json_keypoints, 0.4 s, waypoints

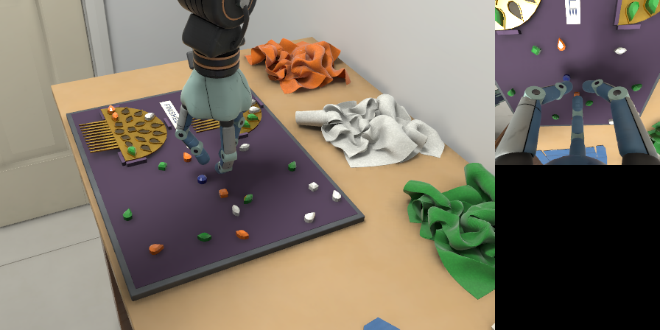R 511 162 860, 0 1 -100, 84 -54 0, 19, tips 0 -18 147, 15 9 147, -15 9 146. Base. Camera 278 -388 1335, 36 69 -63, 90 -43 3
{"arm": {"points": [511.0, 160.9, 979.8, 494.4, 172.2, 859.9, 527.6, 151.0, 859.7], "thumb": [0.0, -17.7, 146.6], "index": [15.4, 8.9, 146.8], "middle": [-15.1, 9.0, 146.3]}, "base": [0.0, 0.0, 0.000]}

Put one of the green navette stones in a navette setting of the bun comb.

{"arm": {"points": [538.5, 102.3, 977.6, 522.8, 114.2, 857.6, 553.9, 89.8, 857.6], "thumb": [0.0, -16.9, 146.2], "index": [15.6, 9.4, 146.9], "middle": [-15.2, 8.4, 146.4]}}
